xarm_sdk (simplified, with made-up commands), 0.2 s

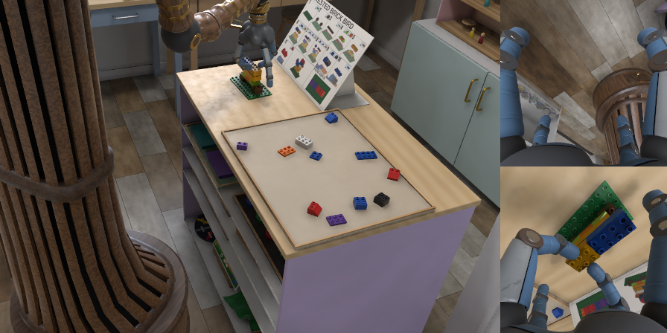R 702 -198 870, 0 0 -100, 81 -59 0, 25, tips 0 -22 163, 116 0 177, 0 22 163, -115 0 177. L 429 493 640, 0 0 -100, 85 -53 0, 195, tips 0 110 179, 110 0 179, 0 -110 179, -110 0 179. Base. Camera -848 -930 1787, 71 33 -62, 46 -89 5
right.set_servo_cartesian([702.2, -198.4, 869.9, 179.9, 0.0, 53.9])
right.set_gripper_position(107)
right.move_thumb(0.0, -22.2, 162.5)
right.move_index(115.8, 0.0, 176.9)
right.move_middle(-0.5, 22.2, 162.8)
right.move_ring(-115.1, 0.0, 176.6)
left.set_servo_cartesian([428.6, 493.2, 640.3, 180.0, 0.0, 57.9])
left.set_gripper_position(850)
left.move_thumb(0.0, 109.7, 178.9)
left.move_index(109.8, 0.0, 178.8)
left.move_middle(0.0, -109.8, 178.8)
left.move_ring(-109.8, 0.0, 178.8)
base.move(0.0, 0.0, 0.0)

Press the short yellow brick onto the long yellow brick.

right.set_servo_cartesian([702.0, -198.5, 859.5, 179.8, -0.7, 53.4])
right.set_gripper_position(42)
right.move_thumb(0.0, -6.2, 150.4)
right.move_index(116.4, 0.0, 177.1)
right.move_middle(0.5, -1.8, 144.5)
right.move_ring(-115.2, 0.0, 176.5)
left.set_servo_cartesian([428.5, 493.3, 640.1, 180.1, 0.0, 57.9])
base.move(0.0, 0.1, 0.0)
